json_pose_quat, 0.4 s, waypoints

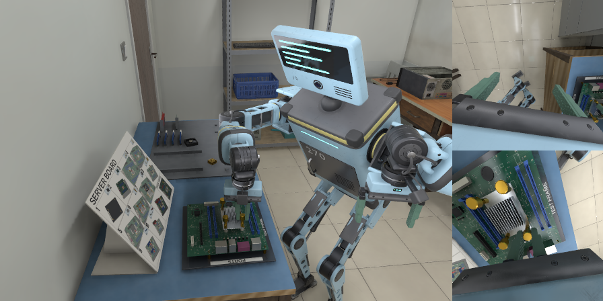R 561 44 96, 0 0 -100, -76 65 0, 17. L 380 379 225, -1 0 -100, 71 -71 -1, 110. Base. Camera 1043 647 751, -50 -72 -48, -82 58 -1
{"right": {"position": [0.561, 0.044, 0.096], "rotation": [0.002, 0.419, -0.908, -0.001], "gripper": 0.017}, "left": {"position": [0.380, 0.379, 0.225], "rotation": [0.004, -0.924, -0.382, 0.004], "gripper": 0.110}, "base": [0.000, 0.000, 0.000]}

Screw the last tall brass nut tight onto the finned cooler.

{"right": {"rotation": [0.002, 0.301, -0.954, -0.001], "gripper": 0.000}}
